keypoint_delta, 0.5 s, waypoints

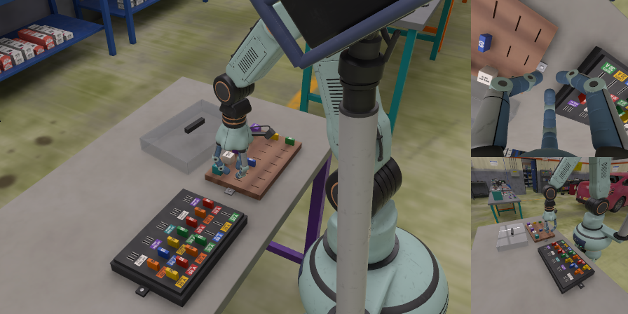R -6 805 974, 0 100 -1, -50 -1 -86, 23, tips 0 -20 146, 17 10 147, -17 10 146. Base. Camera 904, 0 62 79, 100 0 0

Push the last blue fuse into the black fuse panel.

R541522605503500505498501498t500500500i500501500m500500500 B500500500
